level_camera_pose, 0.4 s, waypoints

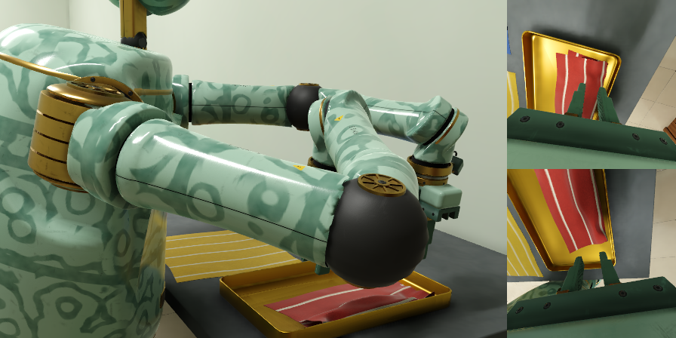R 99 285 757, -9 98 17, 47 20 -86, 29. L 273 300 860, -5 99 12, 48 13 -87, 22. Base. Camera 400, 1 20 98, 100 -3 0
R525571439491598517547520414029 L568575465495599512548513413022 B500500500

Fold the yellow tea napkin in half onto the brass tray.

L568574465495599510548511413022
